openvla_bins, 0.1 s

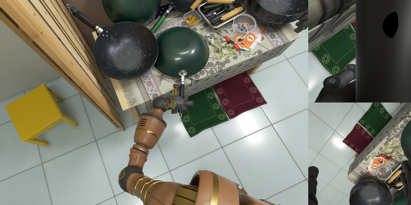R 496 -209 591, 4 31 95, -93 -34 15, 126, tips 0 -75 145, 23 74 147, 0 74 147, -23 74 147. L 179 -4 1124, 64 -6 76, 76 16 -63, 0, tips 0 15 138, 23 38 45, 0 7 144, -23 39 38. Camera 1495, -4 -31 -95

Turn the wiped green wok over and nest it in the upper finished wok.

128 128 128 128 128 128 255 128 128 128 128 128 128 128 128 128 128 128 128 130 130 120 130 137 131 0 128 126 126 128 127 127 128 128 128 128 127 128
